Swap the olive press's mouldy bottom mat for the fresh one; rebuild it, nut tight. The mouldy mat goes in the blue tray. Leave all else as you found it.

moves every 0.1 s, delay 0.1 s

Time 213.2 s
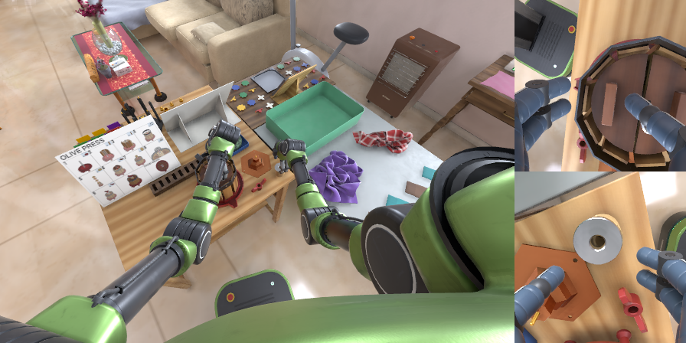C559 R530725397498600501531501405067t500457645i512542647m488542647e545647296 L454688359490595471436516575071t500544646i512456647m488457647e453641277

L452506460520487499500t500528500i500472500m500472500
L461509455520487501500t500518500i500478499m500478499
R501499499500500499500 L472514450520487502500i500487499m500487499
L481518446520487503500
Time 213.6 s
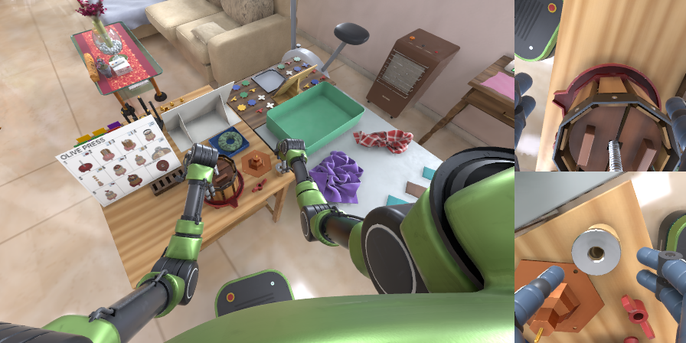C559 R532725397500600500529500404067t500457645i512542647m488542647e547647297 L442691348493599490427502568126t500573645i512428647m488428647e449650260

L489523443520487503500
L493525442520488504500
L495524446518489503500
L497521454515491503500
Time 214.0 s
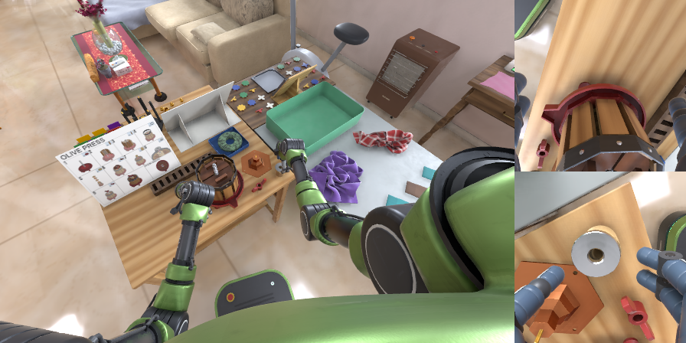C559 R532725398500600500529500404067t500457645i512542647m488542647e546647298 L437698330490599512418485555126t500575645i512426646m488426646e445655233

L498514469510494502500
hold
hold
hold
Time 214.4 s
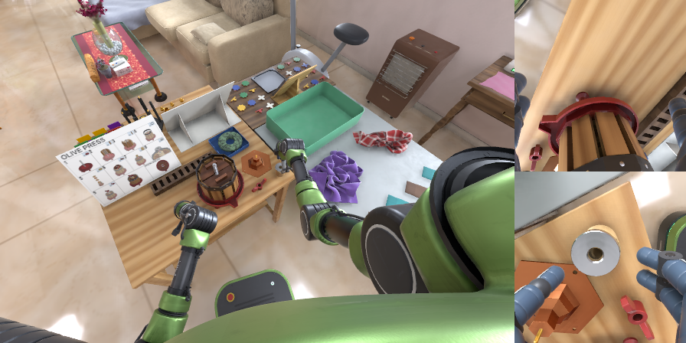C559 R532725398500600500529500404067t500457645i512542647m488542647e546647298 L437703321487597522415478547126t500575645i512426646m488426646e441654217

hold
hold
hold
R500499498
R500499498 L500500498
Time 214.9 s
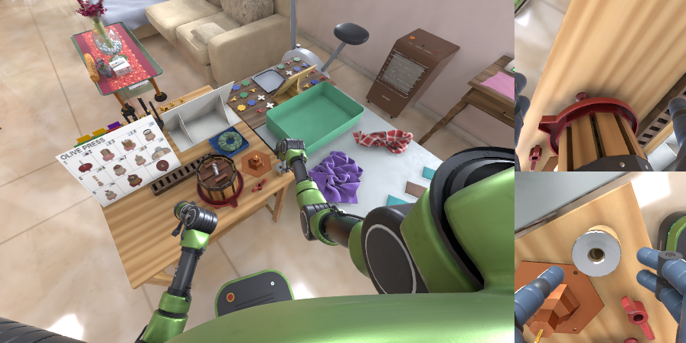C559 R532725398500600500529500404067t500457645i512542647m488542647e546647298 L436703321487597522415477547126t500575645i512426646m488426646e441654216

hold
hold
hold
R499511501
R499524503
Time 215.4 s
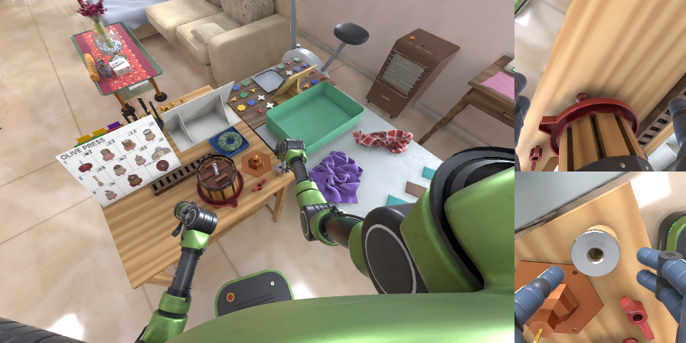C559 R532725398500600500529500404067t500457645i512542647m488542647e546647298 L436703321487597522415478547126t500575645i512426646m488426646e441654216

R499533504
R499533503
R499528501
R499520500t500504501i500496500m500496500
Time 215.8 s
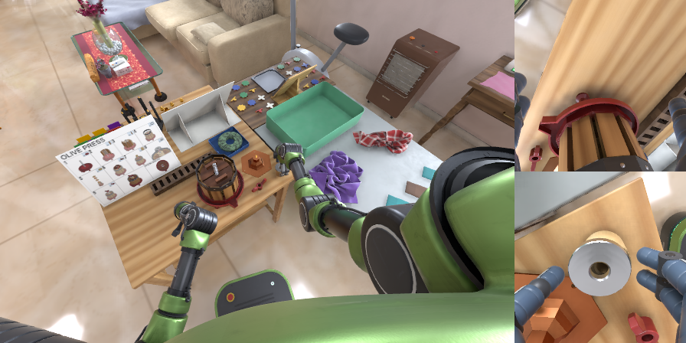C559 R531736399500600500529500404067t500457645i512542647m488542647e545644303 L436703321487597522415478547126t500575645i512426646m488426646e441654216

R500512499t500512501i500488500m500488500
R500506498t500512500m500488500
Rt500512500i500497500m500488500
Rt500501499i500499499m500500499
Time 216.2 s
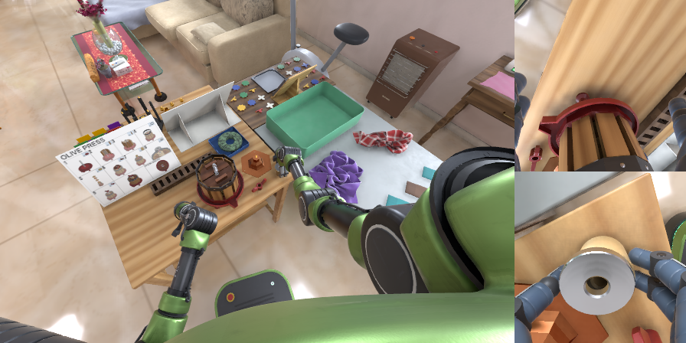C559 R531740399500600500529500404048t500468646i512533647m488532647e545642307 L436703321487597522415478547126t500575645i512426646m488426646e441654216

Rt500506498i500494498m500497499
Rt500514495i500488497m500490497
Rt500519494i500485497m500485497
Rt500517495m500486497
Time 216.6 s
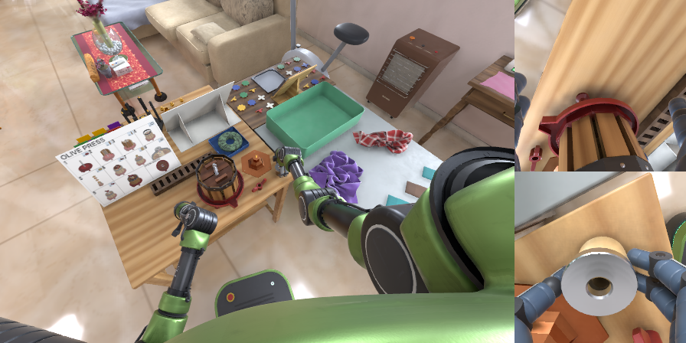C559 R531741399500600500529500404044t500471644i512532646m488531646e545642307 L436703321487597522415478547126t500575645i512426646m488426646e441654216

Rt500519494i500482496m500482496
R500498499
R500495499m500483496
R500489499
R500479499
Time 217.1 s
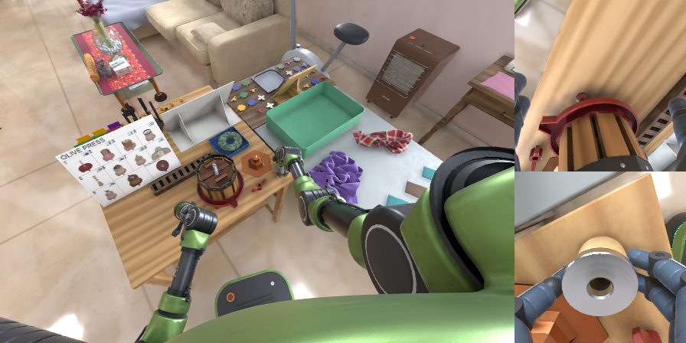C559 R531740399500600500529500404043t500471644i512532646m488530646e545642307 L436703321487597522415478547126t500575645i512426646m488426646e441654215

R499469499
R494461496500496500500
R487456494500490500500
R479453490500484500500
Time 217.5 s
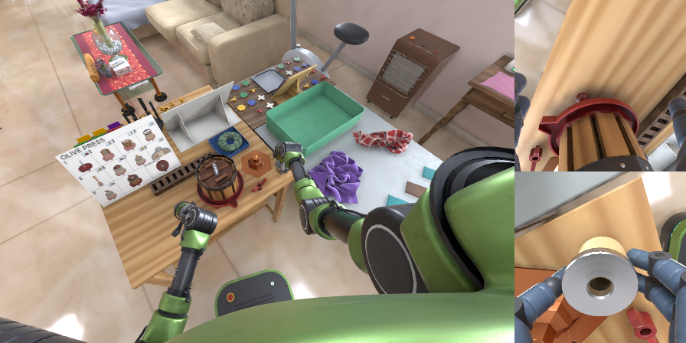C559 R530729398500600500532500405043t500471644i512532646m488530646e545646300 L436703321487597522415478547126t500575645i512426646m488426646e441654215

R473452488499480500500
R470452486499478500500
R468452486499476500500
R468452486500476501500
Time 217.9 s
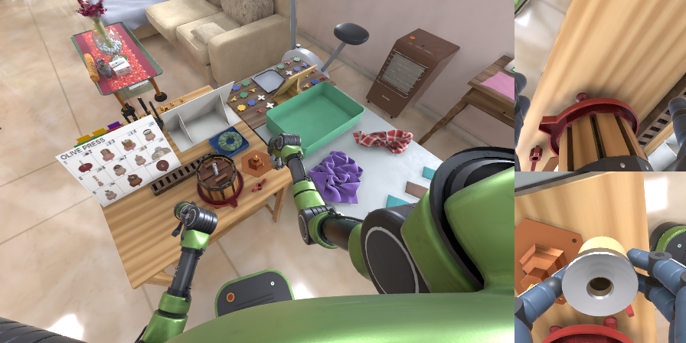C559 R522715395501600500551500414043t500471644i512532646m488530646e545648296 L436703321487597522415478547126t500575645i512426646m488426646e441654216

R468452486500476501500
R468452485500476501500
R468452485499475500500
R467452485499475500500
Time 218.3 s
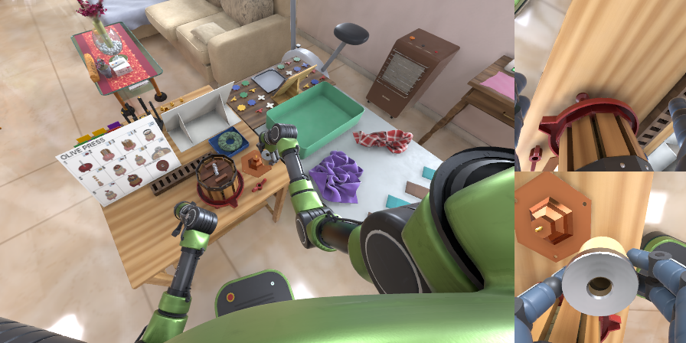C559 R511700391500600501572500431043t500471644i512532646m488530646e543648294 L436703321487597522415478547126t500575645i512426646m488426646e441654216

R467453486499475500500
R468457486499476500500
R468461486500476500500
R464466484500476501500
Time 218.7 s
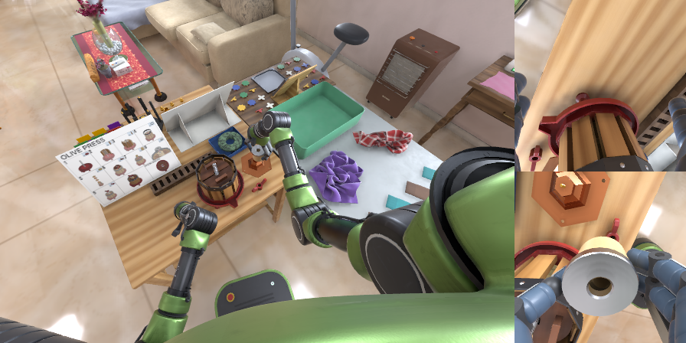C559 R501685386501600500589500454043t500471644i512532646m488530646e540647296 L437703321487597522415478547126t500575645i512426646m488426646e441654216

R460471482500476501500
R454476480499476500500
R451482478499476500500
R448489477499476500500
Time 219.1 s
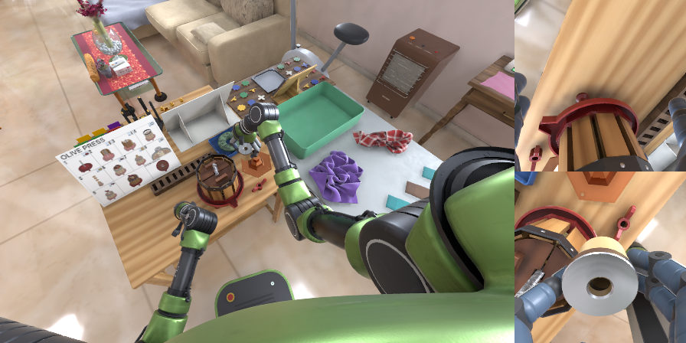C559 R487676380500600500598500480043t500471644i512532646m488530646e535645299 L436703321487597522415478547126t500575645i512426646m488426646e441654216

R447494476500476500500
R447497476500476500500
R448498477500477501500
R453498479500479501500
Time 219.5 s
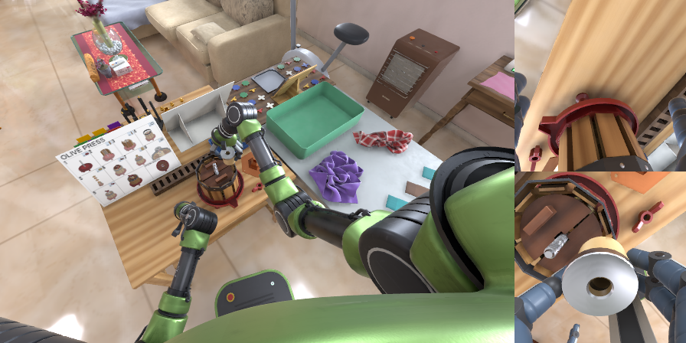C559 R470675373501600500600499508043t500471644i512532646m488530646e528642301 L437703321487597522415478547126t500575645i512426646m488426646e441654216

R460498482500482501500
R474498487500488501500
R487498493
hold
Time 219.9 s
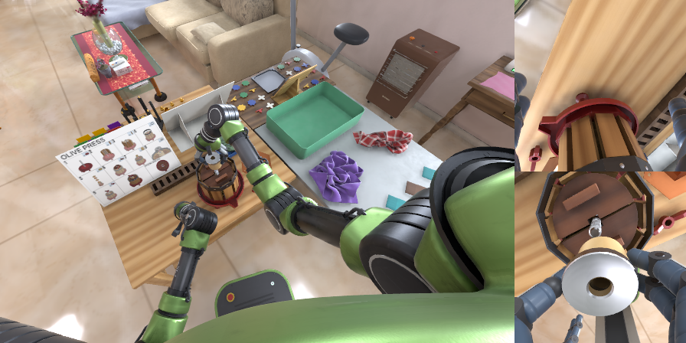C559 R457674368500600500596500527043t500471644i512532646m488530646e521639303 L437703321487597522415478547126t500575645i512426646m488426646e442654216

hold
hold
R501498499500500500500
hold
R499501504
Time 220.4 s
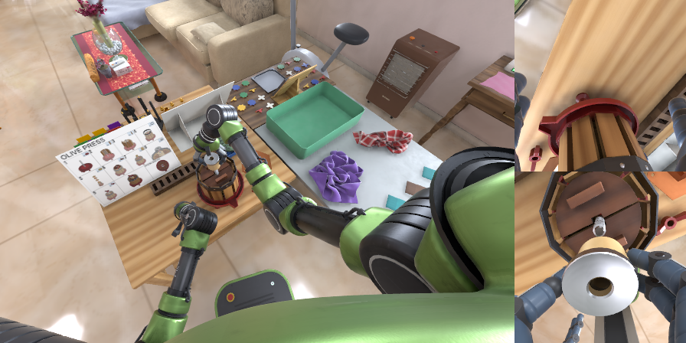C559 R457674368500600500596500527043t500471644i512532646m488530646e521639303 L437703321487597522415478547126t500575645i512426646m488426646e441654216

R496506512
R495511516
R496515515
R498518509500500500500
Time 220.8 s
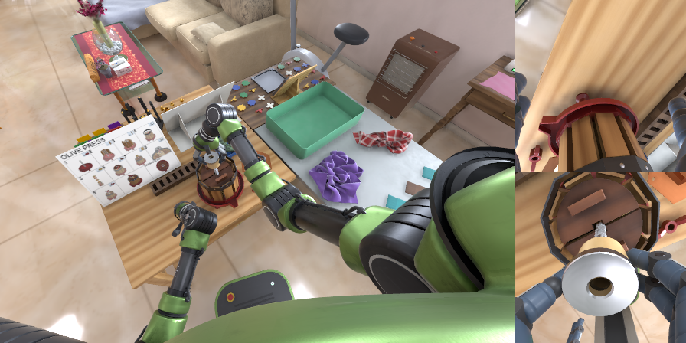C559 R455676371500600500596500527043t500471644i512532646m488530646e520638305 L437703321487597522415478547126t500575645i512426646m488426646e441654216

R499520504
R500524500
R501530499
R501534498
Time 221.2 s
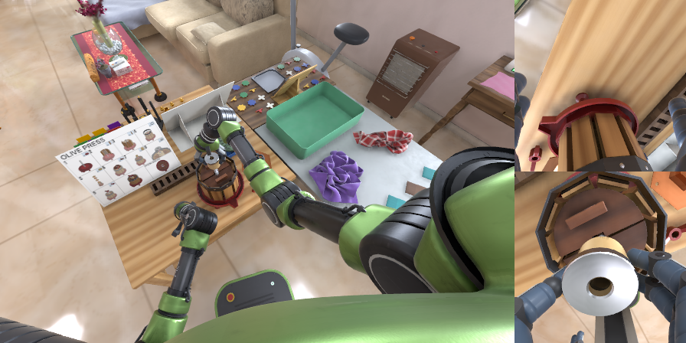C559 R455683373500600500596500527043t500471644i512532646m488530646e520636307 L437703321487597522415478547126t500575645i512426646m488426646e442654215

R501536498
R501532499
R501525499t500519495i500482496
R501516499
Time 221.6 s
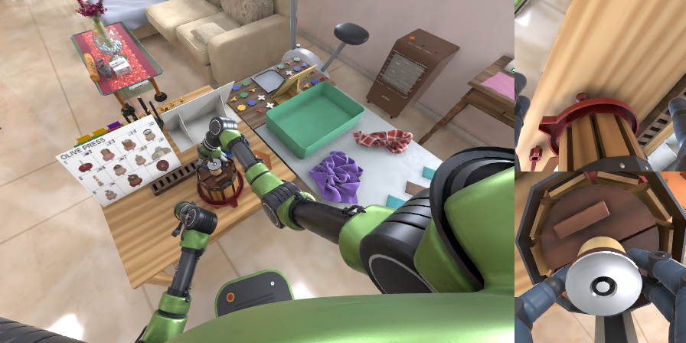C559 R455695373500600499596500527043t500471644i512532646m488530646e520637306 L437703321487597522415478547126t500575645i512426646m488426646e441654216

R501508499
hold
hold
hold
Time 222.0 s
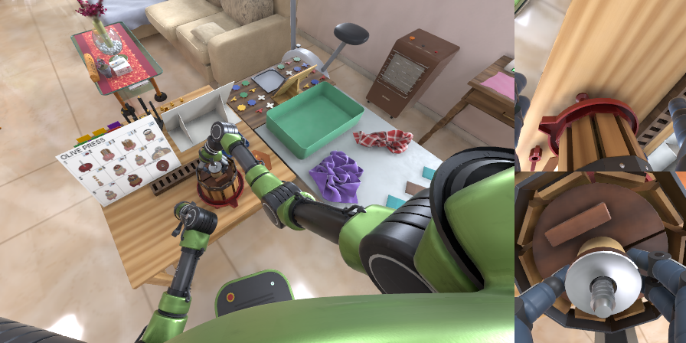C559 R455700373500600500596500527043t500471645i512531646m488530646e520637306 L437703321487597522415478547126t500575645i512426646m488426646e442654215

hold
hold
hold
R501499500
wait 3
Rt500515497i500487497m500487497
Rt500505499i500496499m500496499
Rt500499500i500501500m500501500
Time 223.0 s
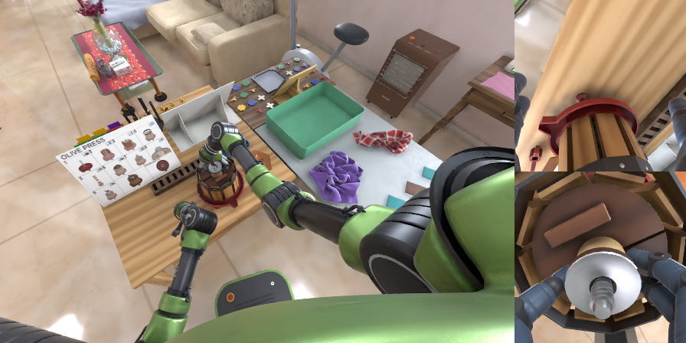C559 R455700373500600500596500527043t500470645i512531646m488530646e520637307 L437703321487597522415478547126t500575645i512426646m488426646e442654216

Rt500498500i500502500m500502500
Rt500497500i500503500m500503500
Rt500497500i500504500m500504500
Rt500491500i500507500m500508500
Ri500505500
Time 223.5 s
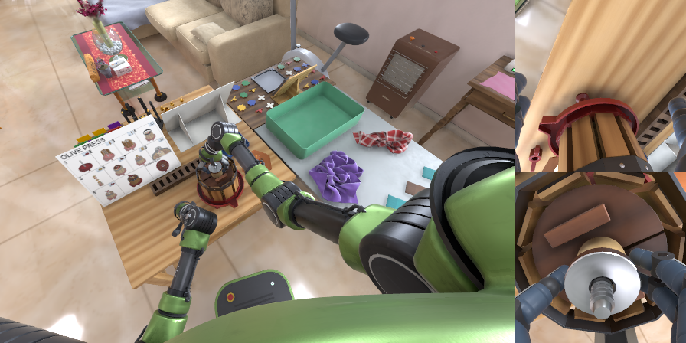C559 R455700374500600500596500527054t500465645i512537646m488535646e520637307 L437703321487597522415478547126t500575645i512426646m488426646e442654216

hold
hold
R501498499
R501492499
R501484499
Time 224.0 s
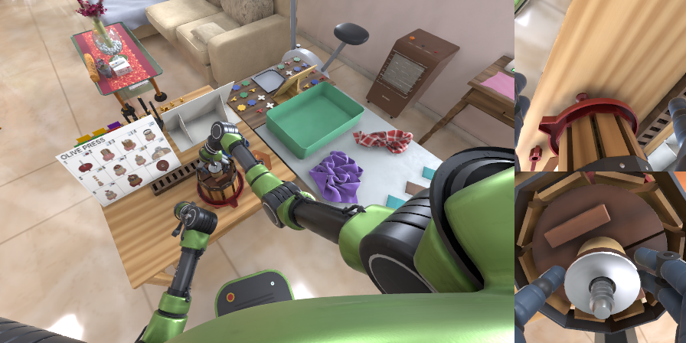C559 R455699374500600500596500527063t500459645i512539646m488539646e520637307 L437703321487597522415478547126t500575645i512426646m488426646e442654216

R501472499
R502462499500501500500t500504501i500496501m500496501
R510454499500504500500t500505501i500495501m500495501
R522450500500509500500t500505500i500495500m500495500
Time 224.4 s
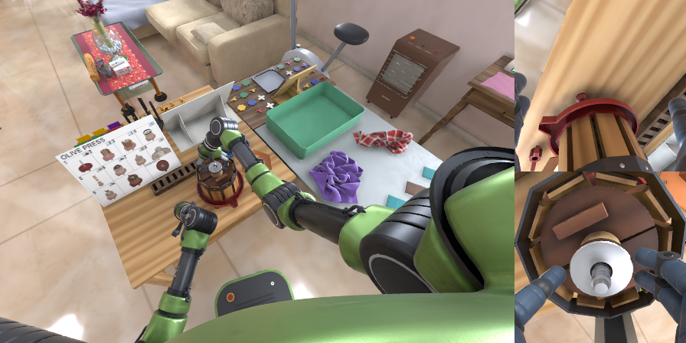C559 R455692373500600500596500527062t500460645i512539646m488539646e520637306 L437703321487597522415478547126t500575645i512426646m488426646e442654216

R537452501500514500500t500505500i500495500m500495500
R549458502500518500500t500506499i500496499m500496499
R560470502499520499500t500503500i500498500m500498500
R566484502499522499500t500506499i500495499m500495499
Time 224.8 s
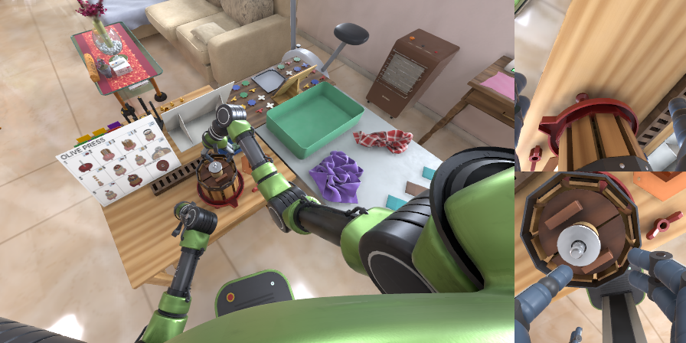C559 R465676374500600500599500514049t500466645i512533647m488533647e525640304 L437703321487597522415478547126t500575645i512426646m488426646e442654216

R566501502499522499500t500499500i500500501m500499500
R562517502500522499500i500501500
R550533502500522499500m500502501
R537545501500522500500i500501500
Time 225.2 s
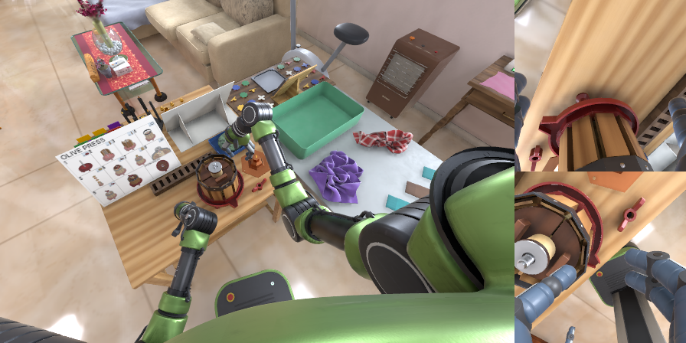C559 R488676375500600500599500486046t500467645i512531647m488531646e537647295 L436703321487597522415478547126t500575645i512426646m488426646e441654216

R525555500500522500500m500501500
R519562500501522500500
R516567499501521499500
R516569499501521499500
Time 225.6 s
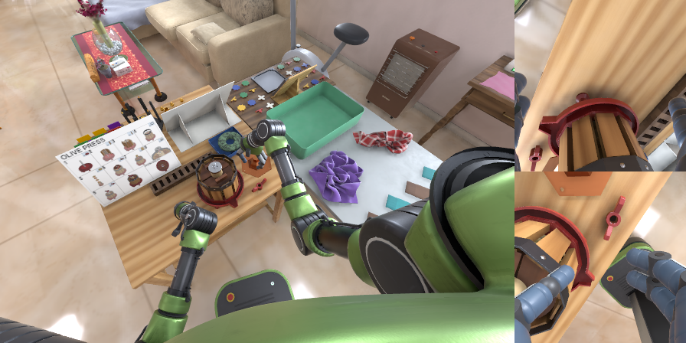C559 R497694376500600499592500461048t500467645i512532647m488532647e541650288 L436703321487597522415478547126t500575645i512426646m488426646e441654216

R516569499501521499500
R516567500501521500500
R514561499501519500500
R512552499501516500500
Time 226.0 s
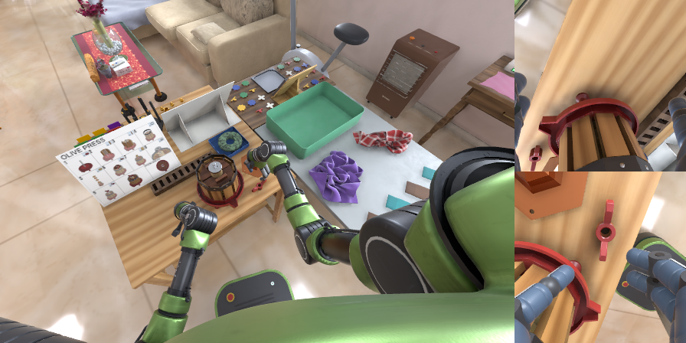C559 R501714376500600499582499443048t500467645i512532647m488532646e542651285 L436703321487597522415478547126t500575645i512426646m488426646e441654216

R507534499501510500500
hold
R501505499501502500500
hold
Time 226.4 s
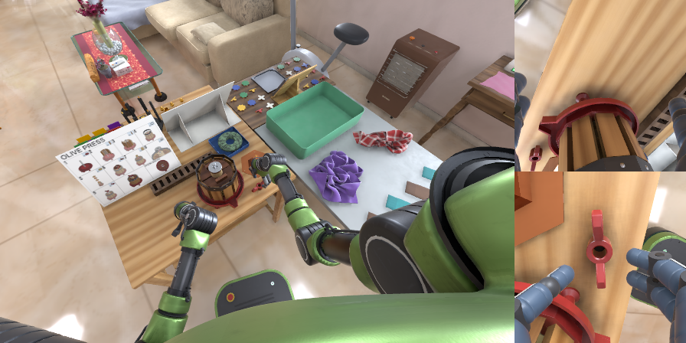C559 R504728376500600499573499432048t500467645i512532647m488532646e543651284 L436703321487597522415478547126t500575645i512426646m488426646e441654216

hold
hold
R499511500500501500500
R498524499501502500500
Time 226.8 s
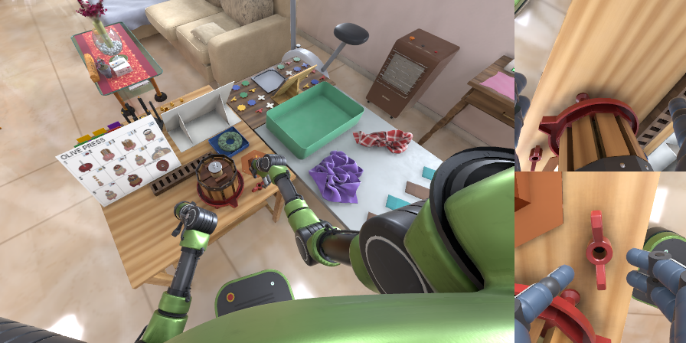C559 R504728376500600500573500431048t500467645i512532647m488532646e543652284 L436703321487597522415478547126t500575645i512426646m488426646e441654216

R498533499
R499533499
R500527499
R501521499t500504500i500496500m500496500
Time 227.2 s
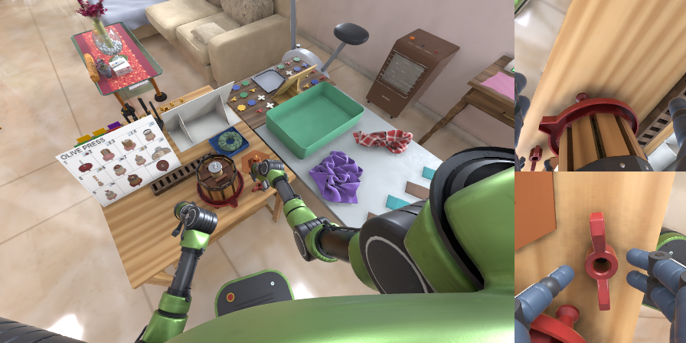C559 R504739376500600500571500430048t500467645i512532647m488532646e542651287 L436703321487597522415478547126t500575645i512426646m488426646e441654216

R500512499t500511500i500488500m500488500
R500507499t500511500i500488500m500488500
R500502499t500511500i500488500m500488500
Rt500502499i500498499m500498499
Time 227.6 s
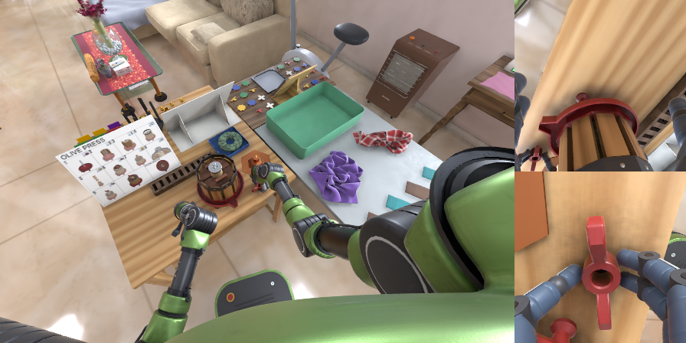C559 R504743376500600500571500430029t500476645i512522647m488522647e541650289 L436703321487597522415478547126t500575645i512426646m488426646e441654216

Rt500507498i500496498m500495498
Rt500513495i500491496m500490496
Rt500515494i500490496m500489496
Rt500513496i500491498m500489497
R500497499t500510497i500493498m500491497
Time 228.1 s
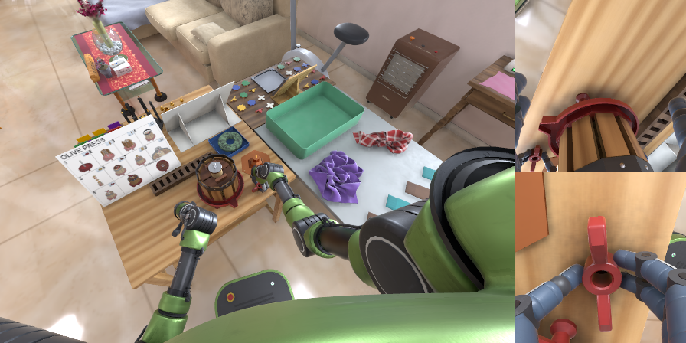C559 R504743376500600500571500430025t500478644i512520646m488521646e541650289 L436703321487597522415478547126t500575645i512426646m488426646e441654216

R500493499m500491498
R500485499i500493498
R500474500
R499463499500498500500
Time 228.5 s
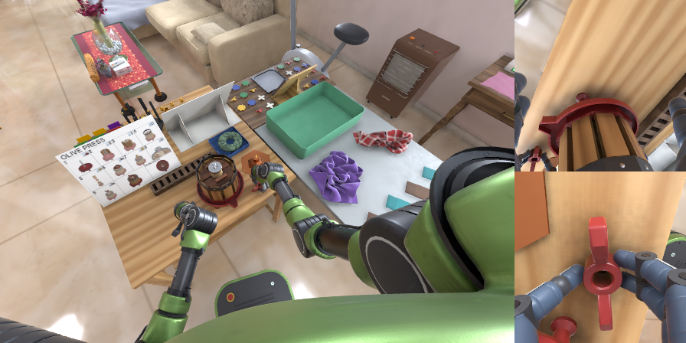C559 R504742376500600500571500430026t500478644i512520646m488522647e541650288 L437703321487597522415478547126t500575645i512426646m488426646e441654216

R495451499500494500500i500492498m500490497
R491442498500489500500t500512496i500491497m500488496
R488436497500485500500t500513496i500490497m500487496
R485433497500482500500t500514495i500489496
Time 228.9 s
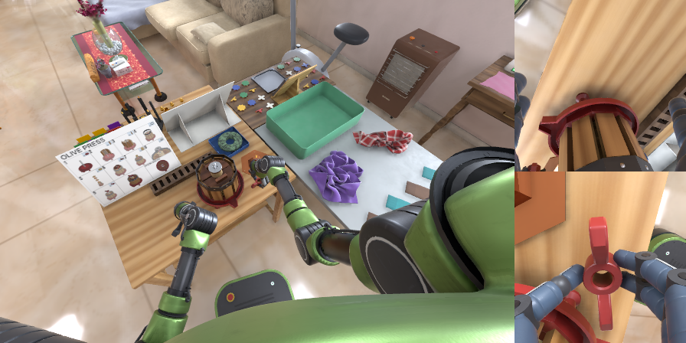C559 R502728376500600501575500434026t500478644i512520646m488522647e542651284 L436703321487597522415478547126t500575645i512426646m488426646e441654216

R484432497499481500500
R484432497499480500500
R484431497499479500500
R482433497500478500500
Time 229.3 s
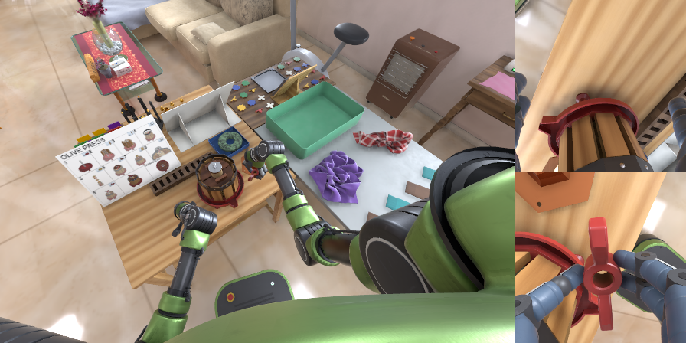C559 R498706375500600501587500451025t500479644i512520646m488522647e542651284 L436703321487597522415478547126t500575645i512426646m488426646e441654216

R479437497500478500500
R471444496499478500500
R460454495499478500500
R448467493499478500500
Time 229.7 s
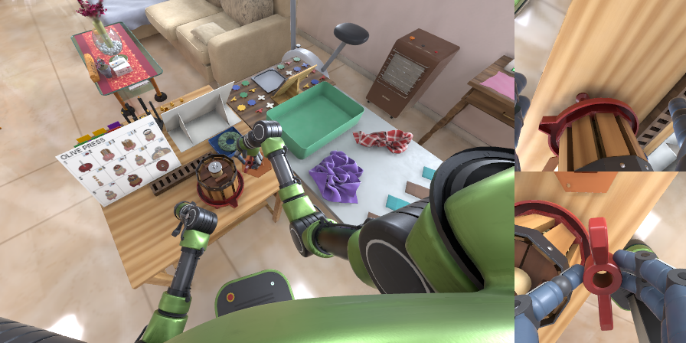C559 R491686374500600501596500474025t500479644i512520646m488522647e538649291 L436703321487597522415478547126t500575645i512426646m488426646e441654216

R439480492500479500500
R434490491500480500500i500490497m500486495
R432495491500480500500i500493499m500485495
R436497491500481500500
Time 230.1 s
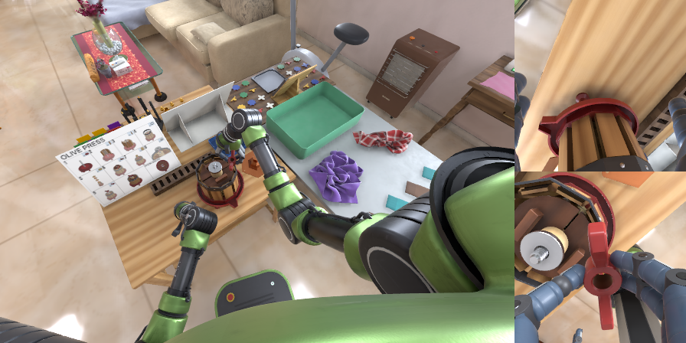C559 R472678372500600500600500498023t500479644i512517645m488522647e530644298 L437703321487597522415478547126t500575645i512426646m488426646e441654216

R444498491500483501500
R458498493500488501500
R476498495500493501500
hold
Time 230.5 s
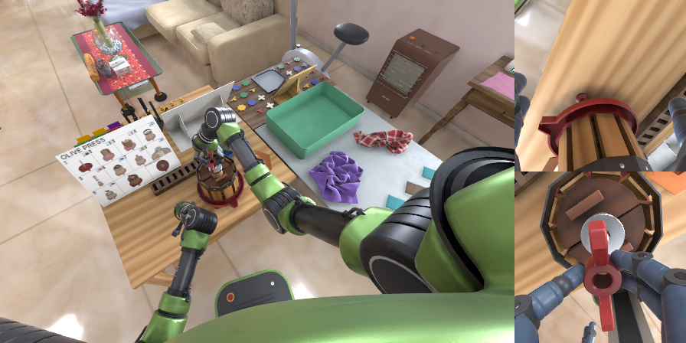C559 R453677370501600500598499517023t500479644i512517646m488522647e520638303 L437703321487597522415478547126t500575645i512426646m488426646e442654216

hold
hold
hold
R507503506
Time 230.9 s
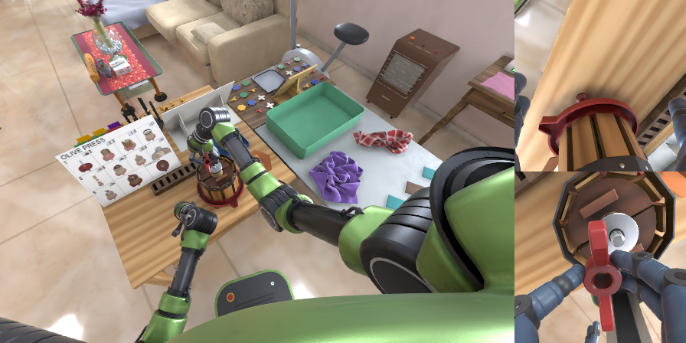C559 R450677369500600500598500520023t500479644i512517646m488522647e518637304 L437703321487597522415478547126t500575645i512426646m488426646e441654216

R512507512499500500500
R514512515
R512514512
R508514507
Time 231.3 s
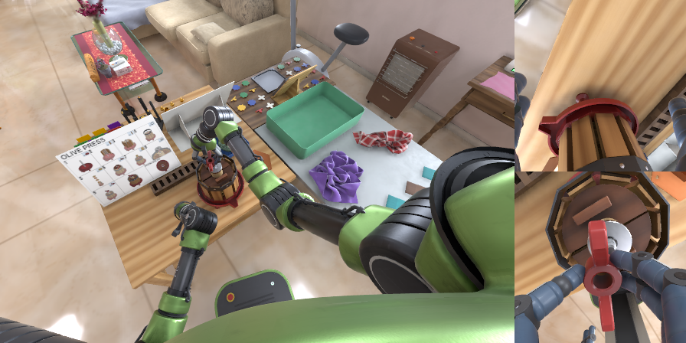C559 R453679372500600499598500520023t500479644i512517646m488522647e519637306 L437703321487597522415478547126t500575645i512426646m488426646e442654216

R504513503
R501511500
R500508499
R501505498
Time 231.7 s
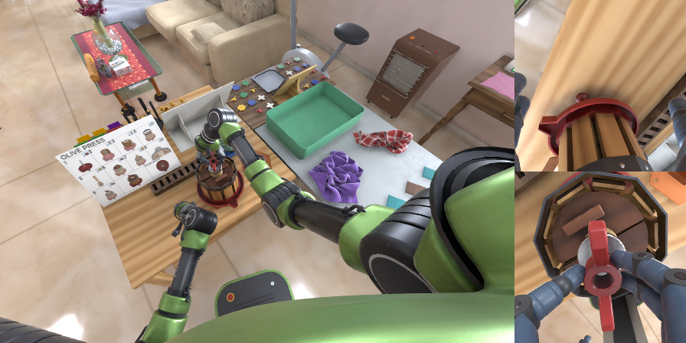C559 R455684374500600499598500520023t500479644i512517646m488522647e520637307 L437703321487597522415478547126t500575645i512426646m488426646e441654215

hold
hold
R501501499500505500500
R501501499500511500500
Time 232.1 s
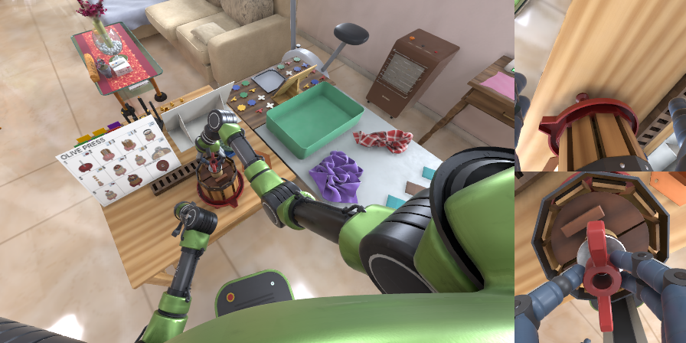C559 R455685375500600499598500519023t500479644i512517646m488522646e520637307 L437703321487597522415478547126t500575645i512426646m488426646e441654216

R501501499500518500500
R501501499500522500500
R501501499500524500500t500513496i500495498m500484494
R501501499500525501500
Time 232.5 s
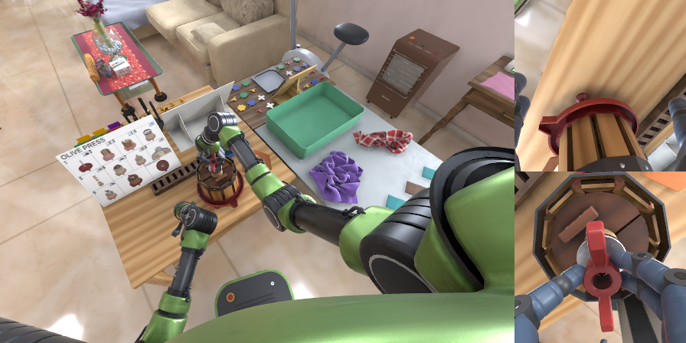C559 R455685375501600499600499501023t500479644i512517646m488522647e520638305 L437703321487597522415478547126t500575645i512426646m488426646e441654216

R501501499500523501500
R501501499500520501500t500510497i500496499m500488496
R501501499500513500500t500503499i500499500m500496499
R500501499500507500500t500499500i500501500m500501500
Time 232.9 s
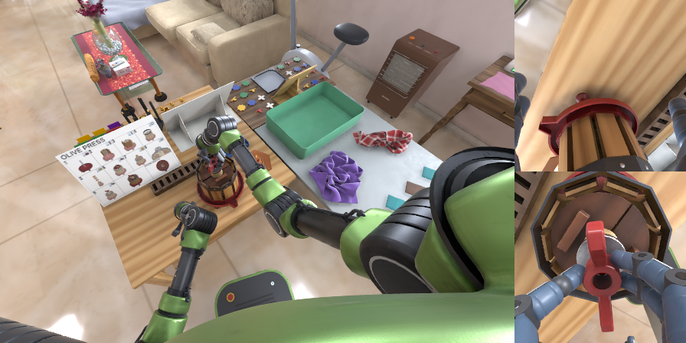C559 R455686375500600499597500476024t500479644i512517645m488522646e521640302 L437703321487597522415478547126t500575645i512426646m488426646e441654216

R500501499500503500500t500498500i500502500m500502500
Rt500497500i500503500m500503500
Rt500496500i500504500m500503500
Rt500487501i500516501m500511500
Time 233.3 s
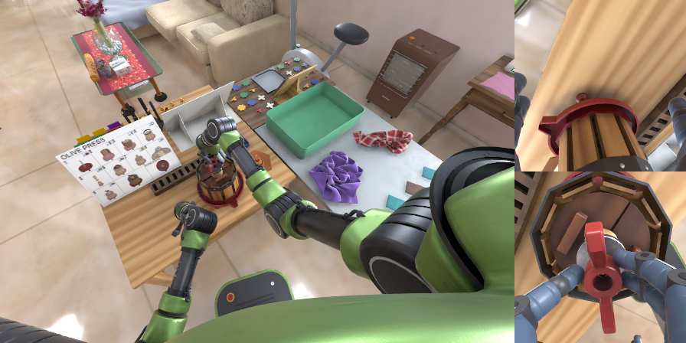C559 R455686375500600499596499472029t500476644i512520646m488525646e522641301 L437703321487597522415478547126t500575645i512426646m488426646e441654216

Rt500486501i500519501m500512500
Ri500514501
R501499499
Rt500498500
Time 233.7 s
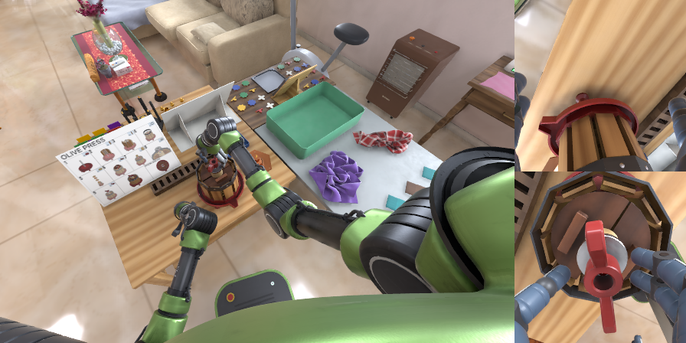C559 R455686375500600499596500472057t500462645i512537647m488536646e522641301 L437703321487597522415478547126t500575645i512426646m488426646e442654216

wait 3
R506493504501500500500t500492500i500508500m500509500
R513488509501501500500t500483500i500516500m500517500
R520489513t500482500i500518500m500518500
R525493513
